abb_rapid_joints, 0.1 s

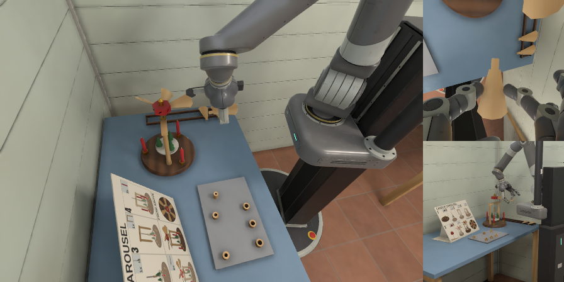R joints -60 12 -49 127 -32 69 85, 411 -4 277, -13 -38 -91, 12 -92 37, 30, tips 0 -28 176, 30 101 173, 0 26 178, -30 100 174. Torso joints 775. Base. Camera 473 573 774, -4 -65 -76, -100 -1 6
MoveAbsJ [-60.2,11.9,-49.0,126.6,-32.5,68.7,85.0], vmax, fine, tool0;
g_MoveTo 29.9;
Set_thumb [0.0,-27.5,175.8];
Set_index [30.3,100.6,173.5];
Set_middle [0.0,25.6,177.8];
Set_ring [-30.3,100.5,173.7];
Set_torso [774.9];
Set_base [0.0,0.0,0.0];

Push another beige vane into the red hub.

MoveAbsJ [-62.9,17.2,-48.7,121.8,-31.1,72.9,92.8], vmax, fine, tool0;
g_MoveTo 14.9;
Set_thumb [0.0,-22.8,173.9];
Set_index [30.3,100.2,173.6];
Set_middle [0.0,19.1,176.2];
Set_ring [-30.3,101.0,173.3];
